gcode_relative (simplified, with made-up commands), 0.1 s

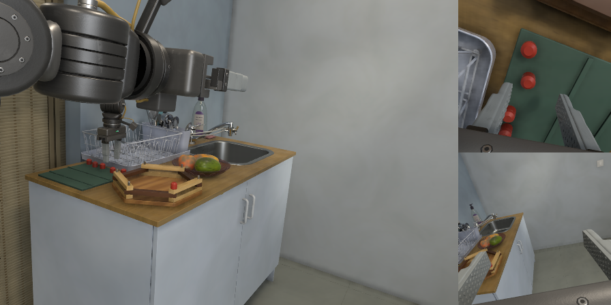R 589 -252 1287, 52 85 -9, 85 -52 0, 110. L 307 629 921, 0 0 -100, -47 -88 0, 53. Base. Camera 569 -764 1311, 13 96 -24, 99 -11 9

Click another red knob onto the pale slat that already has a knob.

T2 G91 G1 X-0.3 Y-0.9 Z-0.8
